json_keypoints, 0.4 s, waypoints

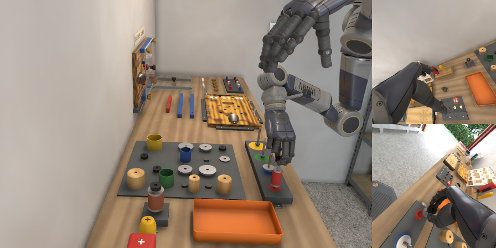R 348 -122 123, 0 0 -100, 15 99 0, 21, tips 15 29 124, 23 66 125, 6 65 125, -10 43 56, -22 42 51. L 506 106 461, 0 0 -100, -100 0 0, 96, tips 15 12 123, 21 -106 124, 4 -106 125, -13 -107 122, -28 -104 102. Base. Camera 821 569 574, -24 -88 -41, -97 24 4
{"right": {"points": [347.7, -122.9, 243.3, 344.8, -142.6, 123.2, 350.8, -102.3, 123.4], "thumb": [15.1, 29.4, 123.8], "index": [23.3, 65.6, 125.0], "middle": [6.1, 64.6, 124.7], "ring": [-10.3, 42.8, 55.6], "little": [-22.0, 41.8, 50.9]}, "left": {"points": [506.5, 105.5, 580.9, 448.2, 105.8, 461.0, 564.2, 105.8, 460.8], "thumb": [15.1, 12.0, 123.1], "index": [21.1, -105.7, 124.2], "middle": [4.0, -106.2, 125.3], "ring": [-12.5, -106.9, 121.5], "little": [-28.1, -104.4, 102.2]}, "base": [0.0, 0.0, 0.000]}

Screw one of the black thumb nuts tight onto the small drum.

{"right": {"points": [347.5, -124.9, 231.3, 345.3, -137.6, 111.2, 349.3, -111.1, 111.3], "thumb": [16.3, 41.6, 119.9], "index": [22.4, 58.5, 123.2], "middle": [6.0, 59.3, 122.8], "ring": [-10.6, 42.3, 56.2], "little": [-21.0, 40.4, 52.1]}, "left": {"points": [506.4, 105.3, 580.6, 448.2, 105.5, 460.7, 564.2, 105.6, 460.5]}, "base": [0.4, 0.1, -0.001]}
